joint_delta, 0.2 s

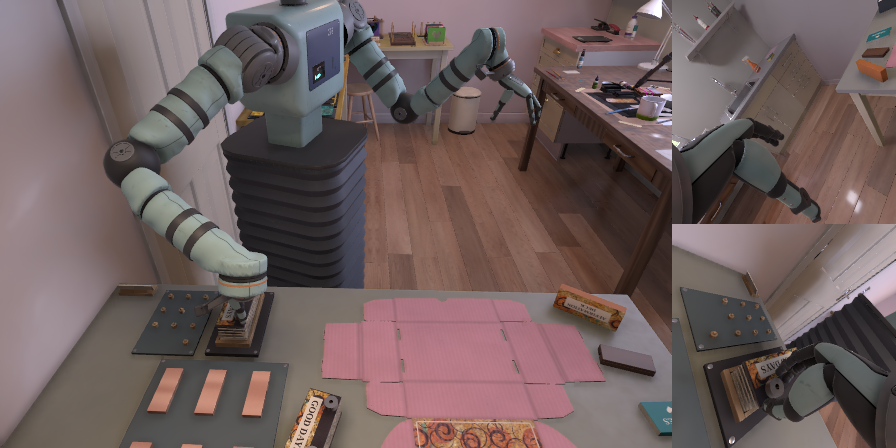R joints -30 62 6 94 128 -123 -105, 99 -510 904, 0 1 -100, -72 70 0, 32, tips 12 17 104, 20 61 105, 5 62 105. L joints 37 3 3 104 45 -129 53, 525 183 1115, 0 0 -100, -100 0 0, 81, tips 13 10 103, 18 -89 104, 3 -90 105. Torso joints 400. Base. Camera 526 -971 1519, -34 75 -57, 92 40 -3

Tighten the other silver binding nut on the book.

R526517439566426422399501t500499500i500500500m500500500 L500500500501500499500500 B500500500
